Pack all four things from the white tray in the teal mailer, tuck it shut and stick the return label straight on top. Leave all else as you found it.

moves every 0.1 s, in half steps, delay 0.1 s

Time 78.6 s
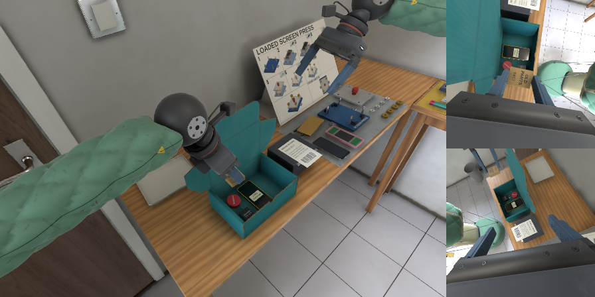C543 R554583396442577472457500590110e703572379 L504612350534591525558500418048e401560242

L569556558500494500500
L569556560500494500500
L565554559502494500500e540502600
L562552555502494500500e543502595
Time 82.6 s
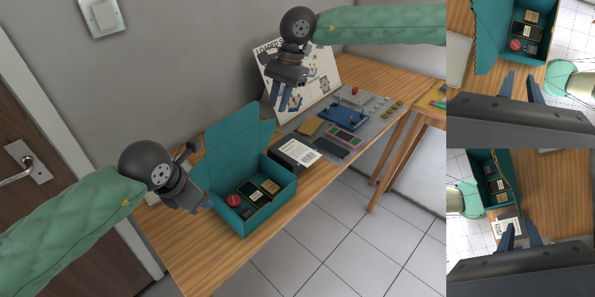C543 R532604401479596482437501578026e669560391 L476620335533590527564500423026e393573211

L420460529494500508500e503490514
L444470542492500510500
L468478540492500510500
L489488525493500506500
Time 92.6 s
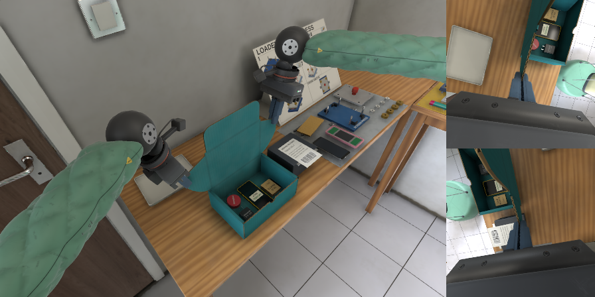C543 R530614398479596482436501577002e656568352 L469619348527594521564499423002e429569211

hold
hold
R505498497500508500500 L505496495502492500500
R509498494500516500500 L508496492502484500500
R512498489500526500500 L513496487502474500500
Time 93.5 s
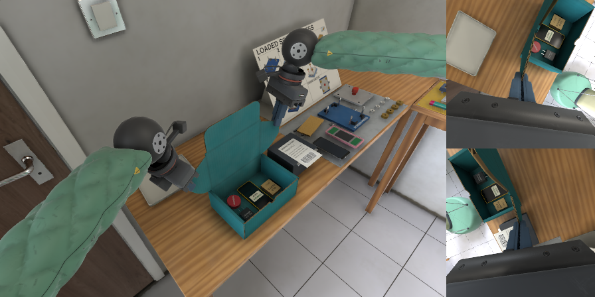C543 R532614394474596490463500593002e664564350 L473619344519594529584500446002e429564206

R507498484500538500500 L521496491500464500500e508482506
R506498482500538498500 L521496491500464500500e510480508
R506498480500536498500 L522496491500462500500
R505500478500536500500 L523496493500462500500
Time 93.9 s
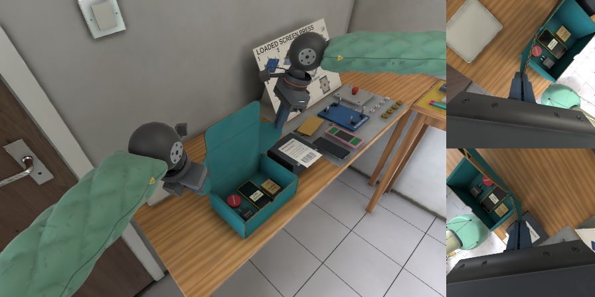C543 R533614391472596496486500599002e668560349 L476619343512594532594500467002e430559204

R503500479502538500500 L525496494500462502500
R503500479502538501500 L527498494503464503500
R503502477505536503500 L527500494505464503500
R503502477505536503500 L525500494505464503500
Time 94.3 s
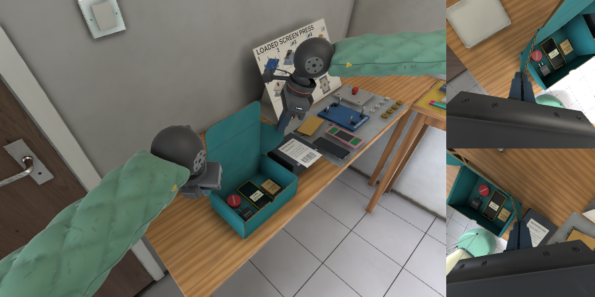C543 R533614387471595506516498599002e671555347 L481619341500593537600501497002e433553205

R500502475503536505500e492478492 L526500496505462503500e525470527
R498502476503536505500 L526500498505464503500
R497502476503536505500 L526500498505464503500
R495502479503536505500 L525502502507462503500
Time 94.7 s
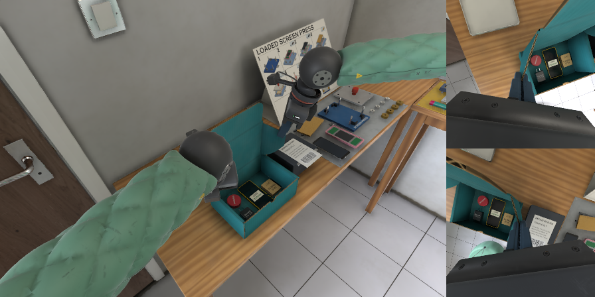C543 R533615382470594517542497591002e672549344 L487620341488591539597503524002e437546208

R495504479503536505500 L523502503507464503500
R495504479504536507500 L525502502507464503500
R495504479504536507500 L523502503509464502500e530480542
R495506477505534511500 L526504504511466504500e533478544
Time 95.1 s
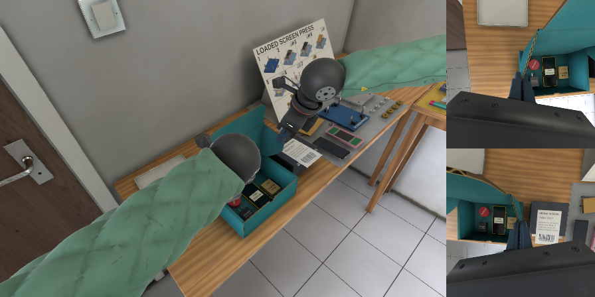C543 R532616378471592527564498576002e671543341 L491621342476589540587502549002e443541214

R498510476508532515500 L525508500513468505500e530482542
R502514475514524517500 L524514497519474510500e527488537
R507520476519518520500 L519518494524480515500
R511524477524510523500e512500497 L516522490527490518500
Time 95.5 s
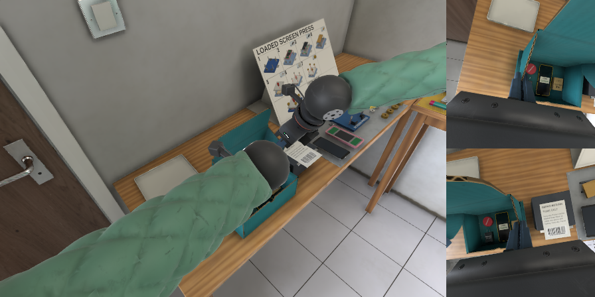C543 R532618374468586540577500564002e673539339 L495624342464582544577500564002e449536219

R514528480526504523500 L513524487527496520500
R514530480528502522500 L511528487528498522500
R513532485528500522500 L510528489526500523500
R509528488523500519500e511546522 L508524492523500521500e496536538
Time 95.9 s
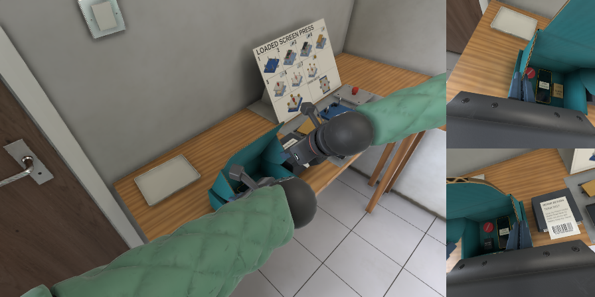C543 R535625370454567558579502561002e678543340 L498630340449562560575498566002e450537224

R506522490518500514500e505540519 L507518494518500514500e484550530
R502512491510500508500 L503510495510500508500e484544520
R499504494
L499496496500500500500
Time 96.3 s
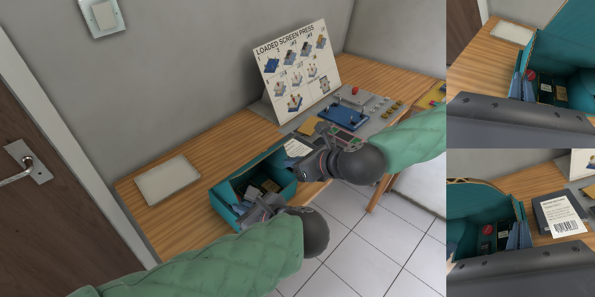C543 R536628369449558564579502561002e680548342 L499633339445553565575498566002e448544227

hold
hold
hold
hold
L500496498
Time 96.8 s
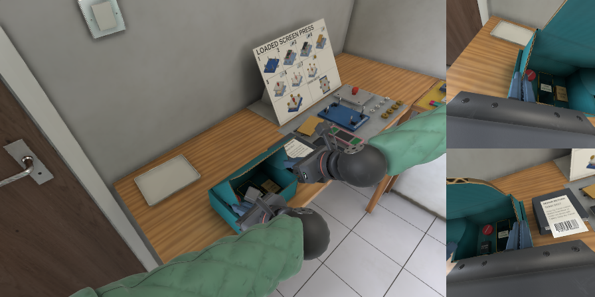C543 R536628369449558563579502561002e680548342 L498633339445553565575498566002e448544227

L498498499
hold
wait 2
R500500500500500498514
hold
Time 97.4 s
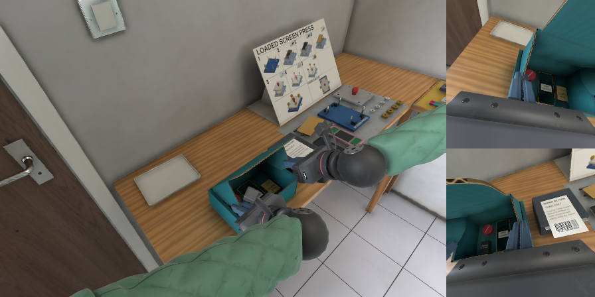C543 R536628369449558563579502561002e680548342 L498633339445553565576498566002e448544227

hold
hold
R503492495
R510484483
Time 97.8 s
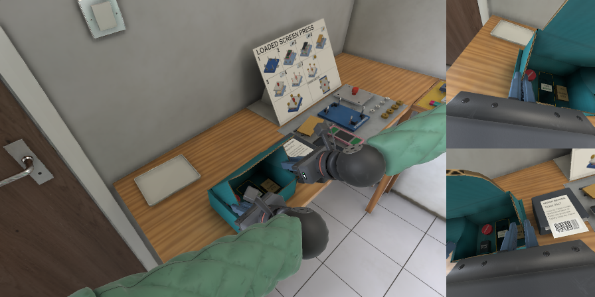C543 R536628369450559563579502561016e680548342 L498633339445553564575498566002e448544227

R521474475500498500500
R522460489497488495500e545512498
R520452508491476490500e552510492
R518452525489470486500
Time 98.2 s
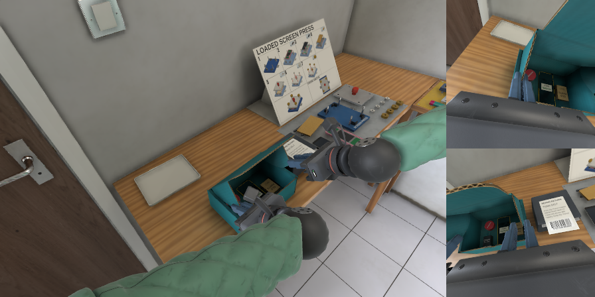C543 R540620368446564555572501570016e689548340 L498633339445553564575498566002e448543227

R514448532491468486500
R506446534491466486500e523504495
R499448531491466486508e516524509
R490452529493464487500e497524513
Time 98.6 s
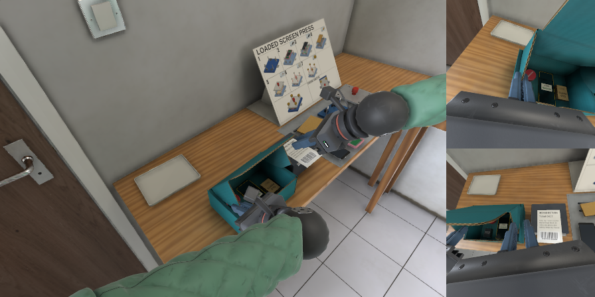C543 R541610375442573536553500585024e697547337 L498633339445553564575498566002e448544227

R480450527495462489513
R466452522495462489500
R457454520495462489513
R452456515500462490500
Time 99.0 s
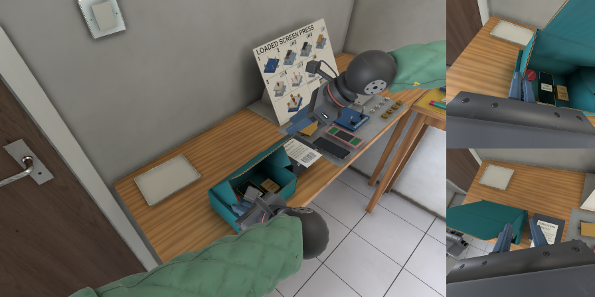C543 R534600381440578518528500596050e692550340 L498633339445553564575498566002e448544227

R453462509502462489500
R458470495506464490500
R461480484510466489500
R465488471516466490500e443500511
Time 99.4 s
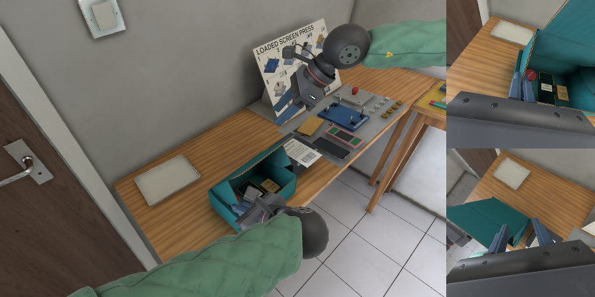C543 R527596381443582507505495600050e681553344 L498633339445553564575498566002e448544227

R465496463520468489503
R470500460522470489500 L499496496
R470502458520470489500
R470502460520470489500
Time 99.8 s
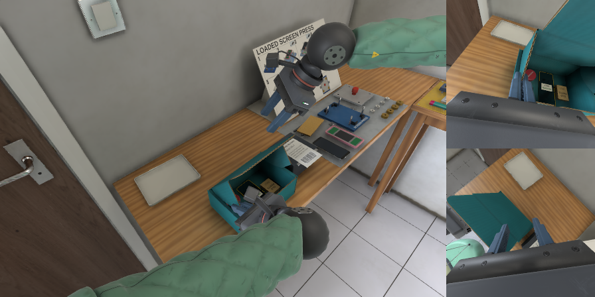C543 R519596372449585507479480596051e673550344 L498633339445553564575498566002e448543227

R470502458520468489500
R470500458522468489500
R472500457522470489500
R472500457521470491500e452492499
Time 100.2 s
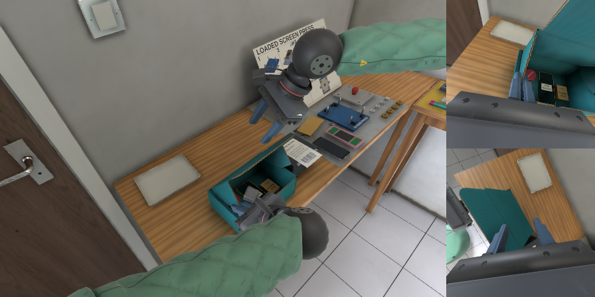C543 R513597364454588509456468584053e665548344 L498633339445553564575498566002e448543227

R474502459519470492500
R483506461517476492500
R492512465513482493500
R505520470507490496500
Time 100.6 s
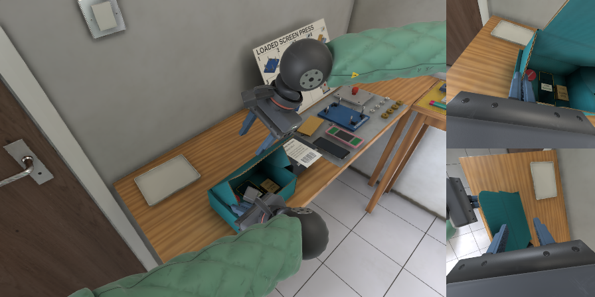C543 R509599357457589511442463573053e660545343 L498633339445553564575498566002e448543227

R516528474
R518536479
R513544485
R505548495e491524512
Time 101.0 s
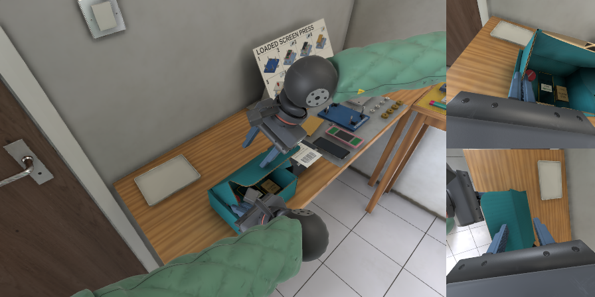C543 R512607353457590512441462571052e662547344 L498633339445553565575498566002e448544227

R499548502e484524512
R494542508e480526513
R490536511e478528513
R494522508
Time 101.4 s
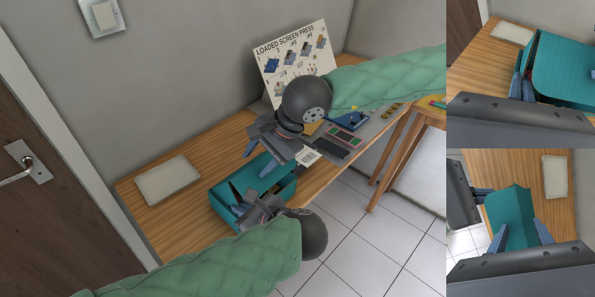C543 R511614354457590512441462571052e660549345 L498634339445553565575498566002e448544227

R499510502
R503498497
R506492492
R508488490
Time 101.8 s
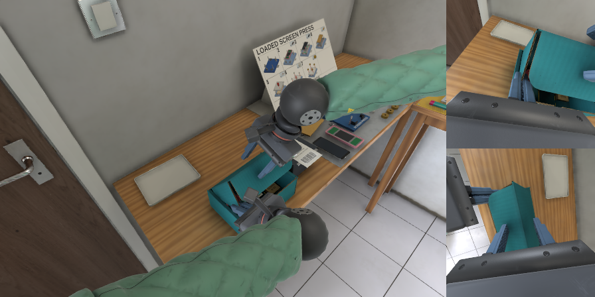C543 R511613354457590512441462571052e660549345 L498633339445553565575498566002e448544227

R508486490
hold
hold
hold
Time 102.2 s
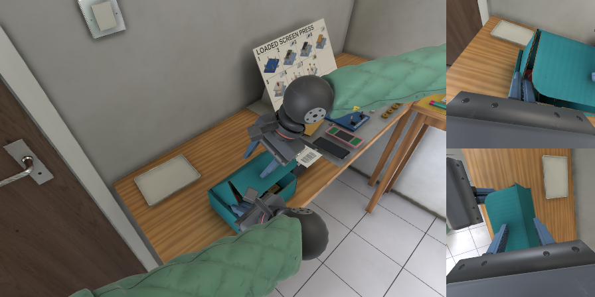C543 R512612353457590512441462571052e661549344 L498633339445553565575498566002e448544226

L500496500500500500514
hold
L501496498
hold
L503498495
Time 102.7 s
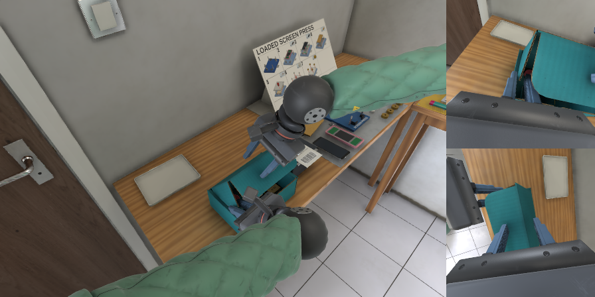C543 R512612353457590512441462571053e661549344 L498633339445553565575498566016e448544226

L512498483
L522498470498502499500
L509494467488510494500e486498475
L487490470481518488500e472494443
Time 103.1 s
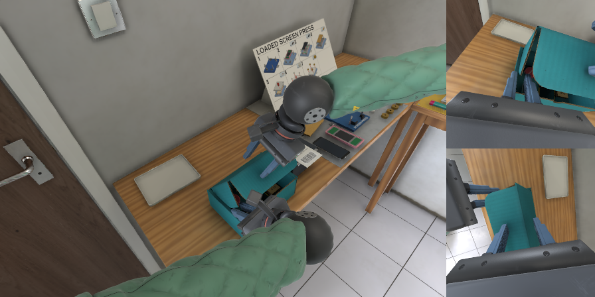C543 R512612353457590511441463572053e661549345 L501633335447555564576498564016e447543223

L471486474476522485500
L468486477474522485500
L466484485474524485500
L466484496474526485497
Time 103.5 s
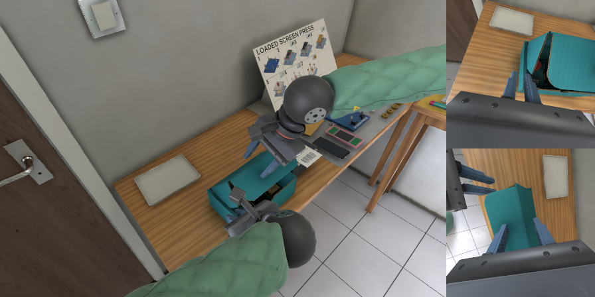C543 R512612353457590512441463572053e661549345 L495631330462570561585501552016e440542208

L465482510477530489500e464538459
R502498500 L467480524482532492500e466550479
L466482539485536495497
L467478551487538499500
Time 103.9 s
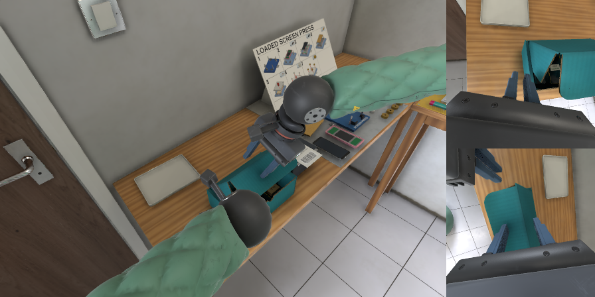C543 R512612353457590512441463572053e661549345 L486627335483582554596501529010e434548200

L468480555490536500500
L470478556490536500497
L468478557490538500500e501526539
L470480556489538498497
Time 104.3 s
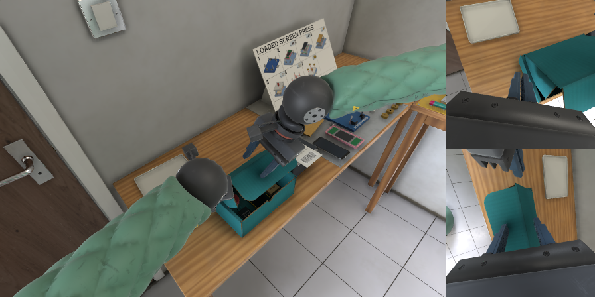C543 R512612353457590512441463572053e661549345 L479624347497587550600502503004e433552204

L476484557492540500500
L486494553492538500500
L497506550494538501500
L510516545496538501500
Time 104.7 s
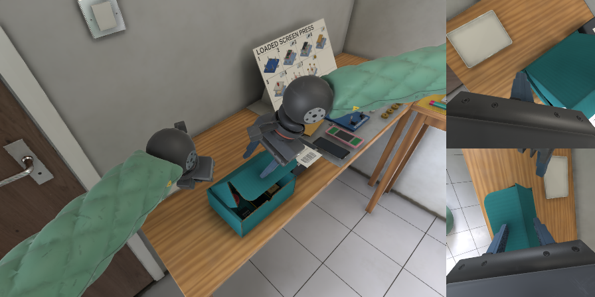C543 R512612353457590512441463572053e661549344 L475623358511590543597500475000e433559213

L526528543498540500500
L536536541500540500500
L542542540500538502500e519550572
L542542538500538502500e523548571
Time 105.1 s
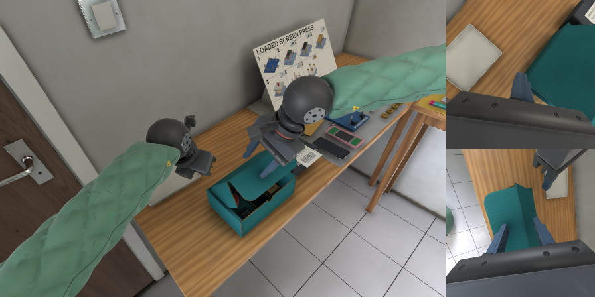C543 R512612353457590512441463572053e661549344 L480629366521590538587500451000e435568225

L544542537500538500500e525552572
L541544536500538500500
L539538528500534500500
R501500498 L536528514500526500500
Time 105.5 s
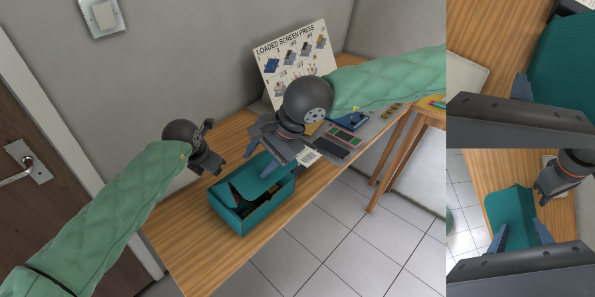C543 R512612353457590512441463572053e661548344 L489639374530590530571500429000e440577236

R501510498 L533518492500516502500
R501522498 L530508479
R501530498 L518502481
R500534500
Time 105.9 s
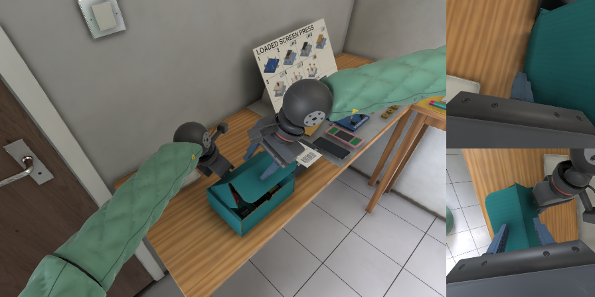C543 R512615353457590511441463572053e661550345 L495643373532591527563501423000e440578237

R501536498
R503538495e488520509
R505536495e490520509
R506534492e492520508
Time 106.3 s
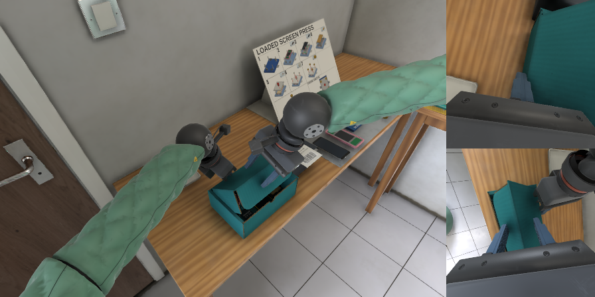C543 R513623352457590511441463572053e661552346 L495643373532591527563501423000e440578237

R508534490e494522510
R508532490e494522510
R508530492e492522510
R506528492e492520508
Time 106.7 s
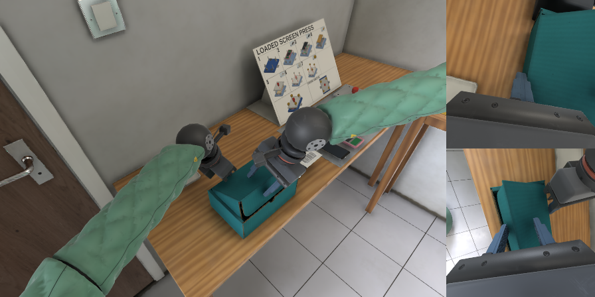C543 R514629350457590511441463572053e662554347 L495643373532591527563501423000e440578237

R503518495
hold
hold
R500498500
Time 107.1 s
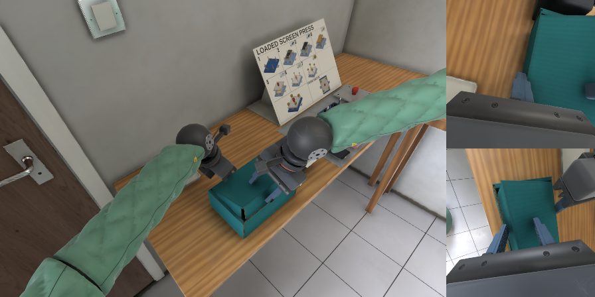C543 R515633349457590511441463572053e662555347 L495643373532591527564501423000e440578237

R500498500500500500515
hold
hold
hold
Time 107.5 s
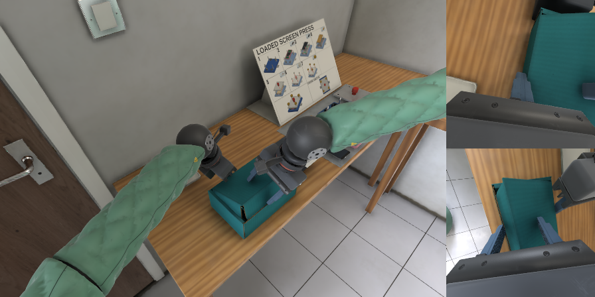C543 R515633350457590511441463572068e662555347 L495643373532591527564500423000e440578237

R501498498
R508498490
R514500482 L501496498
R514512482
R511526487
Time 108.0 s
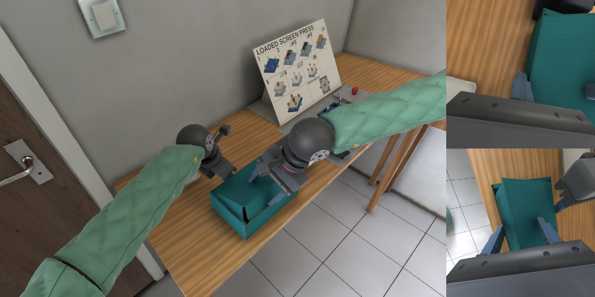C543 R516633347457590511441463572068e663555347 L495643373532591527564500423000e440578237

R506534492500500500500
R505536495
R503532495
R501522496e485516508
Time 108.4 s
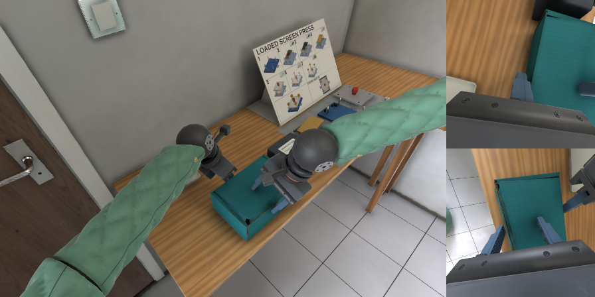C543 R518640346457590512441462572068e663558348 L495643373532591527564500423000e440578237

R501510498e487510505
R501502498
hold
hold
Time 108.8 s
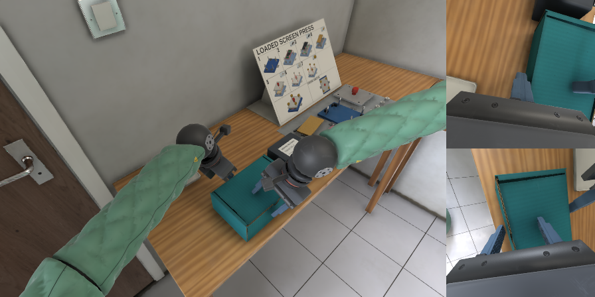C543 R518642346457589512441462571068e663558348 L495643372532591527564500423000e440578237

R501482498 L498482500
R502462500 L497464503
R507442503502500500500 L497446503
R515438505506502501490 L496442501500500500500
